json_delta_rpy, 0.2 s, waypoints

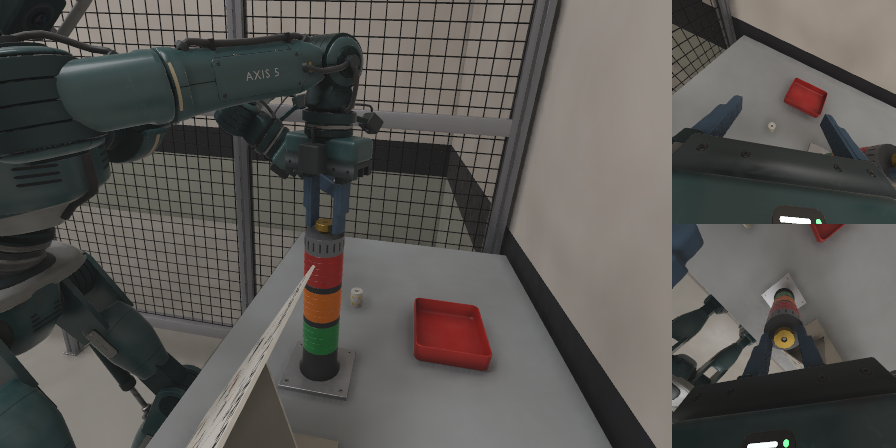R 557 -23 1030, 0 0 -100, 93 -38 0, 35. L 532 160 1037, 78 25 -58, 30 -95 -1, 110. Base. Camera 657 -506 1217, -16 92 -36, 98 19 5

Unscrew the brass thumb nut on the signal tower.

{"right": {"position": {"x": 0.1, "y": 0.1, "z": 0.2}, "rotation": {"roll": 0.0, "pitch": 0.0, "yaw": -3.0}}, "base": {"forward": -0.1, "left": 0.1, "turn_left": 0.0}}
